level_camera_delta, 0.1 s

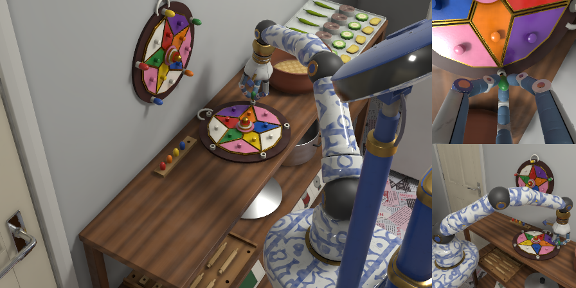R 125 1286 1638, -12 99 6, -62 -12 77, 12, tips 0 -15 146, 12 7 146, -12 6 146. Base. Camera 2179, 0 68 73, 100 0 0

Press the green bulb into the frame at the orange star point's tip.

R500507500500500500488t500509496i487494493m512493493 B500500500
